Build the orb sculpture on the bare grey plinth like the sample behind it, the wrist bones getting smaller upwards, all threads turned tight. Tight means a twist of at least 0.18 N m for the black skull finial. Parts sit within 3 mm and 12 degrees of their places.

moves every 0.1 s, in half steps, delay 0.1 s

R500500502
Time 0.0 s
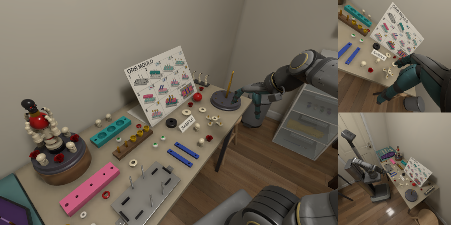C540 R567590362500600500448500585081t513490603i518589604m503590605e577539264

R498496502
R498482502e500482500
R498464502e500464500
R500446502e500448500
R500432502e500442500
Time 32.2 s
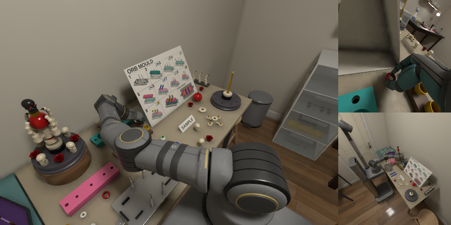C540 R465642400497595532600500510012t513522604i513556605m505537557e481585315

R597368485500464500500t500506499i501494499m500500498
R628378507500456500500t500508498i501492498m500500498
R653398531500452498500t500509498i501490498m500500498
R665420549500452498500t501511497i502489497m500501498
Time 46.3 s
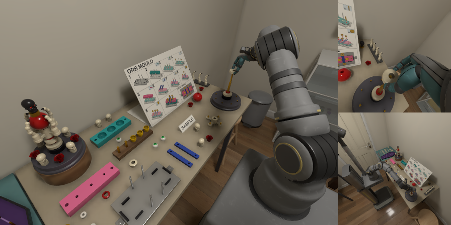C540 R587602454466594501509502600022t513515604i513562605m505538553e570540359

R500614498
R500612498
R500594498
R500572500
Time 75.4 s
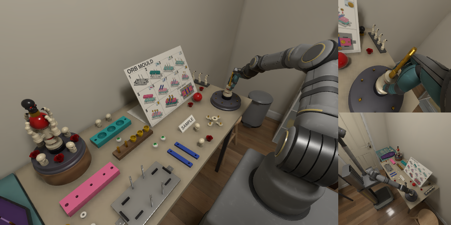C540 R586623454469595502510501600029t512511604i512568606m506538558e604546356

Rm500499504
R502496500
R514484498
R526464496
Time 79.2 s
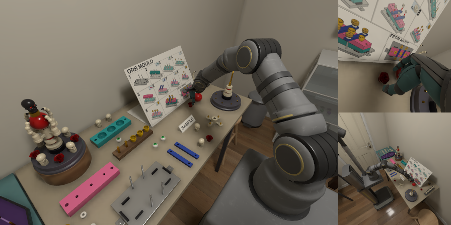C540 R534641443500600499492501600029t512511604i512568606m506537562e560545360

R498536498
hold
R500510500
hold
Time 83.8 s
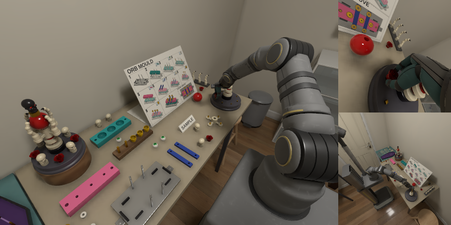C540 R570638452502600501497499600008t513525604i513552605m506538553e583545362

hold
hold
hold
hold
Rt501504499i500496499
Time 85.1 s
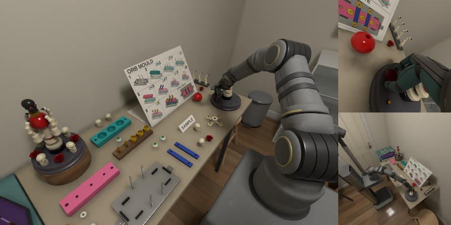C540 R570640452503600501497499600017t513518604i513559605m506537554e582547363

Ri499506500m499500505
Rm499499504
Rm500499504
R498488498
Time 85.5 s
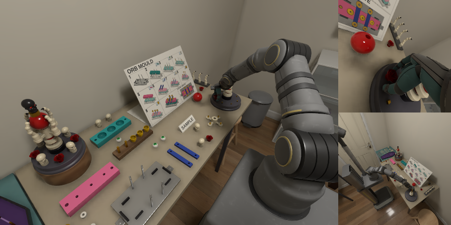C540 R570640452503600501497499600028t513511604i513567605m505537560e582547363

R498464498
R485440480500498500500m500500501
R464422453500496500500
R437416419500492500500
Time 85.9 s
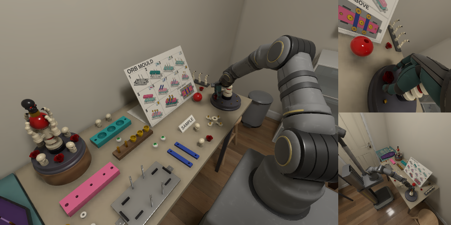C540 R570635450503600501497499600028t513511604i513567605m506537562e582544361

R415416394500488500500
R404420377498486500500
R399426368498484500500
R396434362498484500500
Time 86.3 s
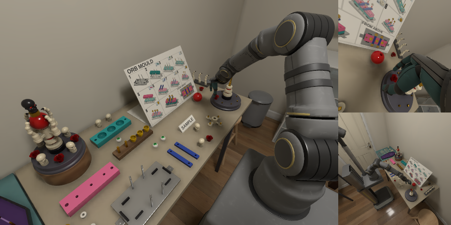C540 R557621435502600502491498600028t513511604i513567605m505537562e576528350

R394444361498482500500
R389454359498480500500e476446394
R389462357498478500500
R387472356498478500500
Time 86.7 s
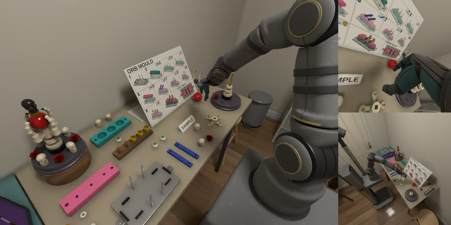C540 R540612413502600502481498598028t513511604i513567605m505537562e569517333

R386480354498476500500
R386490354498474500500
R386496354498474500500
R388500353498474500500
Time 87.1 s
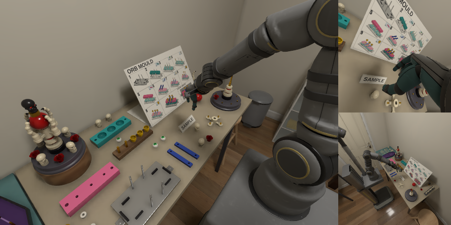C540 R523609390502600502468499595028t513511604i513567605m505537562e568512318

R386500354498472502500
R389502355498472502500
R387500356498472502500
R389502357498474500500
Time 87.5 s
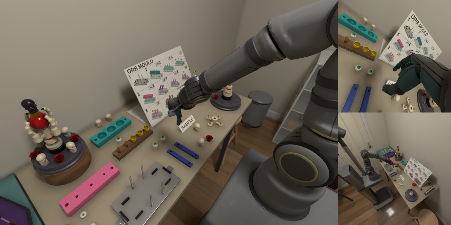C540 R505609367501600502455499589028t513511604i513567605m505537562e568511311

R387504356498474500500
R389510357498474500500
R387516357498474500500
R389526357498476500500e426524530
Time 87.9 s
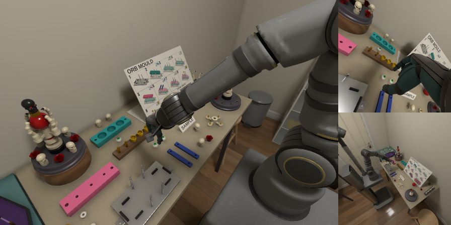C540 R488610345501600502443499582028t513511604i513567605m505537562e563511310

R389536359498478502500
R392546361496478503500
R394556363498480502500
R396568366498482502500
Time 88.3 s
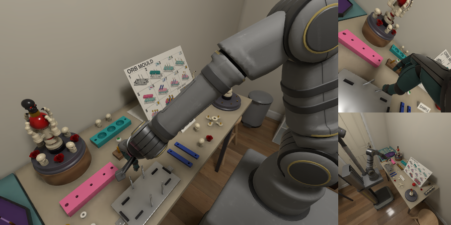C540 R470615322501600501433500574028t513511604i513567605m505537562e550516315

R399578370498484502500
R407582379498486502500
R414582390498486500500
R429570408500488500500
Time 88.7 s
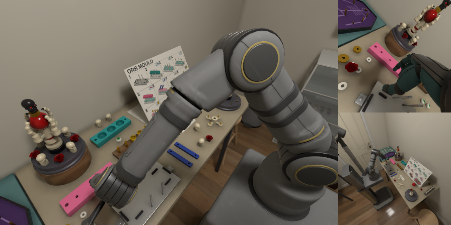C540 R454627302500600500427500568028t513511604i513567605m505537563e531528314

R445556430
R465536455500494502500
R480520477
hold
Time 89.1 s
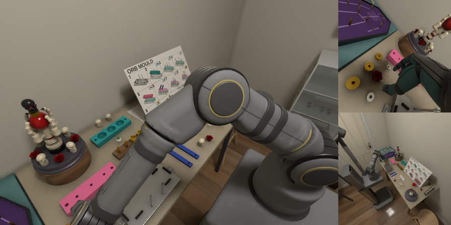C540 R446636290501600501424500565028t513511604i513567605m505537562e521540308

hold
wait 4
R501496504
hold
hold
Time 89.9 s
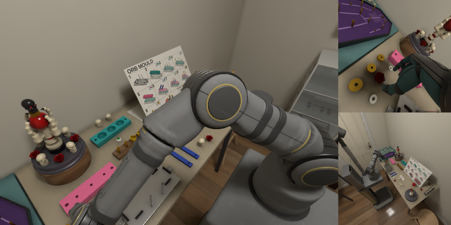C540 R445637290500600500424500565028t513511604i513567605m505537562e520541308

hold
hold
R497512494
R492524487
R491542483
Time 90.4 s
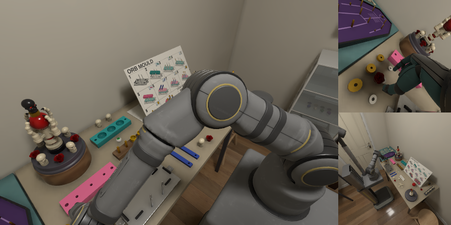C540 R445637290500600500424500565028t513511604i513567605m505537562e520541308

R492550487e476542491
R497550492
R498542498
R500530500
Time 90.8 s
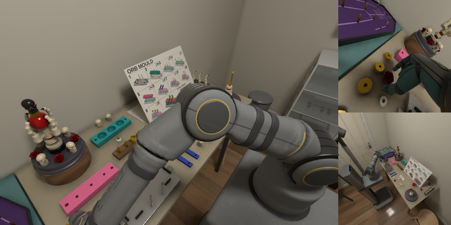C540 R444645287500600500424500565028t513511604i513567605m505537562e517547306

hold
hold
hold
hold
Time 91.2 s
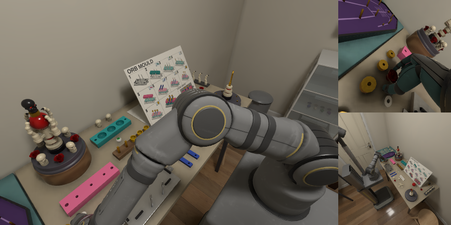C540 R443648287500600500424500565028t513511604i513567605m505537563e515550305

Rt500503500i500497500
Rt500508500i500492500
Rt500512500i500488500
Rt500511500i500488500
Rt500510500i501488500
Rt500509500i501495500
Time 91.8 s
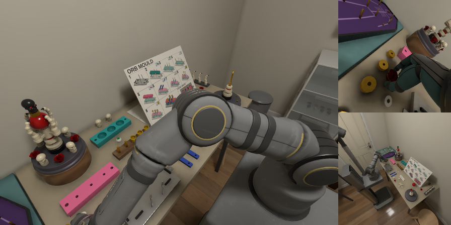C540 R443648287500600500424500565013t513521604i513557605m505537562e515550305

Rt500500499i501497499
Rt501504498i501494497m500500498
Rt501508497i501489496m500500497
Ri501491497
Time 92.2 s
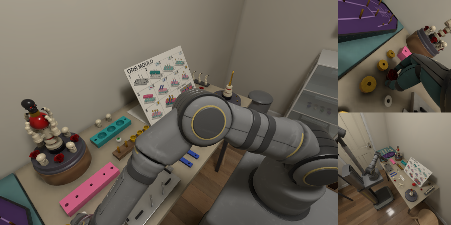C540 R443648287500600500424500565011t513522604i513554605m505537562e515550305

R502494502t501509498m500500497
R503476504i501494499m500500497
R510452511500502500500
R529426532500506500500i501493498m500500497
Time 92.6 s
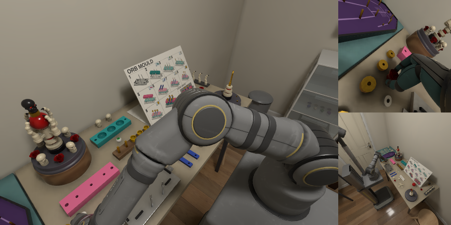C540 R444647287500600500424500565007t513524604i513551604m506537558e516549306

R553408555500512500500i501491498
R575396578500516500500
R589390592500520500500t501509498m500500498
R599390602500522498500
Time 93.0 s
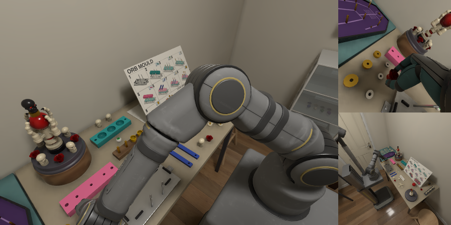C540 R450634294499600500427499568007t513524604i513551605m506537556e523537309

R604394608500526498500
R610404613500528498500m500501498
R613414616500532498500
R618426622500534498500
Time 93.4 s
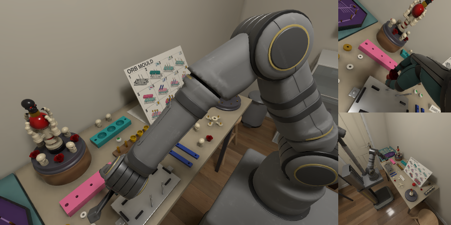C540 R465618309499600500436500577007t513524604i513551605m506537554e541521313

R620438625500538498500
R625450627500542498500
R625462629500544498500
R627476630500546498500
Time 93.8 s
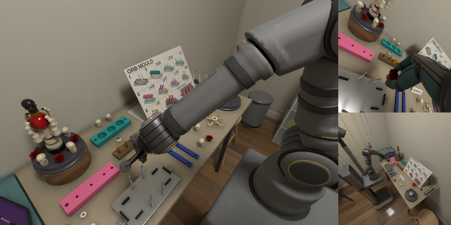C540 R483607328499600500451500587008t513524604i513551605m506538553e560512309

R628486632500548498500
R628494632502550500500
R628498632502550500500
R628500632502550500500
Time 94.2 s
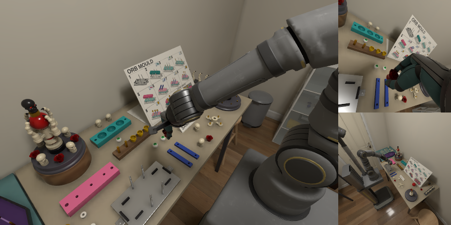C540 R503604349500600499475500597008t513524604i513551605m506538553e571510303

R628500632500550498500
R630500632500550498500
R628500632500548498500
R628504632502548498500
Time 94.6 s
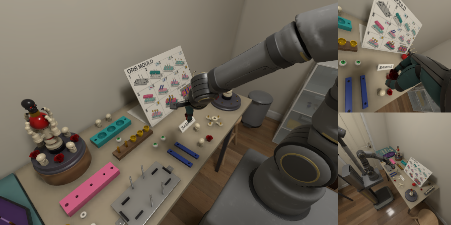C540 R523604369500600499501501600008t513524604i513551605m506538553e573510303

R628508632502548498500
R627518630502546500500
R627528630502544500500
R625540629502542500500
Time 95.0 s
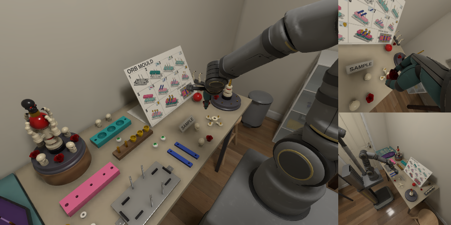C540 R542605389500600499527501596008t513524604i513551605m506538553e571510311

R623550629502538498500
R620562625502536498500e492544619
R618572622502532498500e499556624
R613582618502530500500e505568625
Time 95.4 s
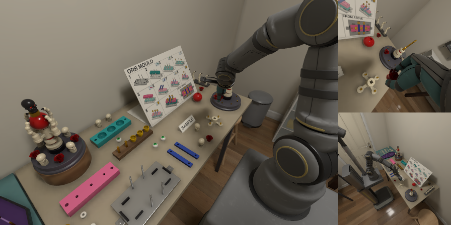C540 R561612409500600499547501588008t513524604i513551605m506538553e568514327

R608590613502526500500e506580620
R599590604502522500500
R589584594502520500500
R570568574502516500500
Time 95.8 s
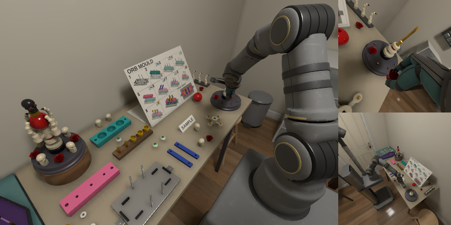C540 R579625426500600499560501580008t513524604i513551605m506538553e569526346

R551552555
R529532534502506500500
hold
hold
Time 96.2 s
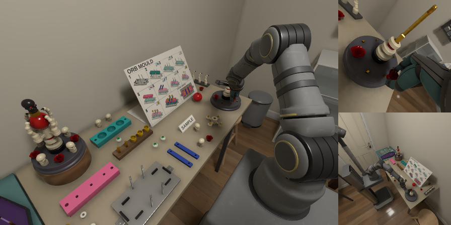C540 R588635436500600500565500576008t513524604i513551605m506538553e572536356

hold
hold
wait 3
R498500498
hold
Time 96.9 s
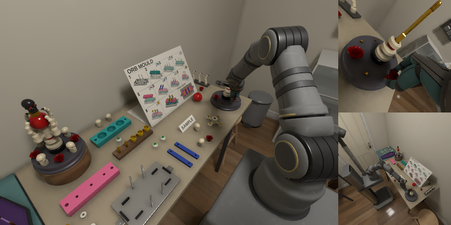C540 R589635437500600500566500575008t513524604i513551605m506538553e572537357

hold
hold
R499502504
R499506508
R499512508
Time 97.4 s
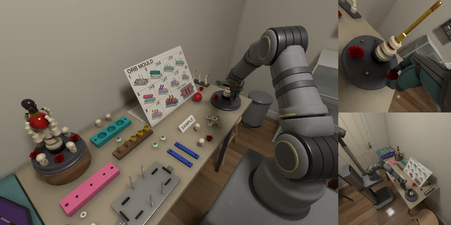C540 R589635437500600500566500575008t513524604i513551605m506538553e572537357

R499518506
R500524502
R500524500
R500516500
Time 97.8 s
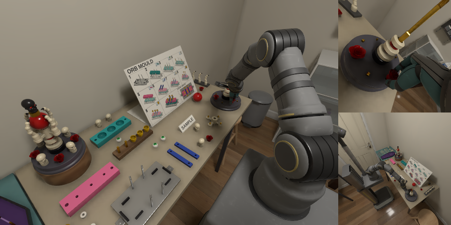C540 R589638438500600500566500575008t513524604i513551605m506538553e571539358

hold
R498504500
Rt502509498
hold
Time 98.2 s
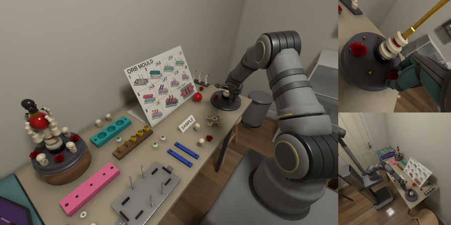C540 R589640438500600500566500575008t513524604i513551605m506538553e571540359

hold
Rt501505499i501496499
Rt499500500i500499500
Rt500499500i500501500
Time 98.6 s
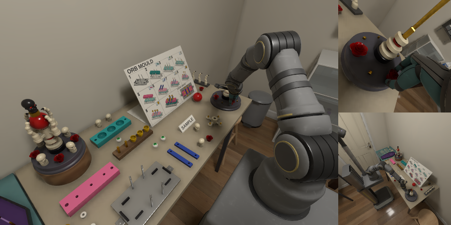C540 R589640438500600500566500575008t514524604i513551605m506538553e571540359

Rt500498500i500501500
Rt500498500i500502500
Rt500497500i500503500
Rt500492500i500512500m500499504
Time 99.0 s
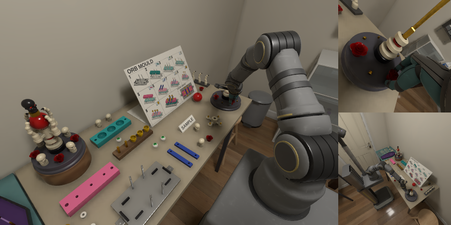C540 R589640438500600500566500575011t514522604i513553605m506538553e571540359

Rt500489500i500517499m500500505
Rt499491500i500517499m500500505
Rt500495501i500509500m500500505
Rt500499500i500500501m500500504
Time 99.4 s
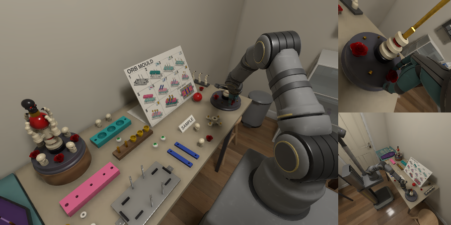C540 R589640438500600500566500575028t513513604i513568605m506537557e571540359

Rm500499504
R500486498i500496500
R498462498498500500500
R492438487491492505500
